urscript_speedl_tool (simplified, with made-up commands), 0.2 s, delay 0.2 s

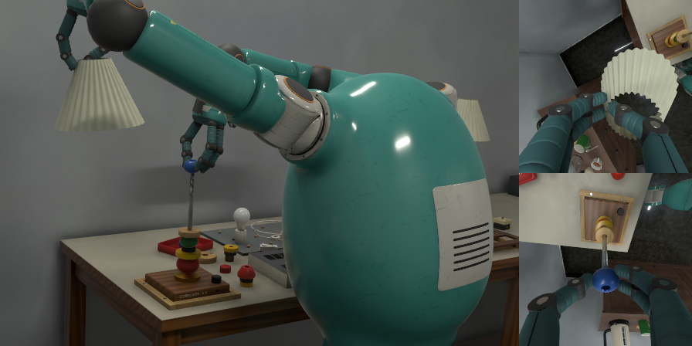R -120 309 1622, -24 94 -23, 69 0 -72, 28, tips 0 -24 146, 12 19 147, -12 22 147. L -335 99 1445, -21 98 -2, 97 22 9, 0, tips 0 9 145, 12 -6 146, -12 -6 146. Base. Camera 601, 1 19 98, 100 -7 0

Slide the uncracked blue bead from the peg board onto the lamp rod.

right: speedl(in_tool([0.000, 0.000, 0.000, 0.00, 0.00, 0.00]), a=5)
right: rq_move(230)
right: set_thumb([0.000, 0.000, 0.000])
right: set_index([0.000, 0.000, 0.000])
right: set_middle([0.000, 0.000, 0.000])
left: speedl(in_tool([0.000, 0.000, 0.000, 0.00, 0.00, 0.00]), a=5)
left: rq_move(255)
left: set_thumb([0.000, 0.000, 0.000])
left: set_index([0.000, 0.000, 0.000])
left: set_middle([0.000, 0.000, 0.000])
set_base([0.000, 0.000, 0.00])
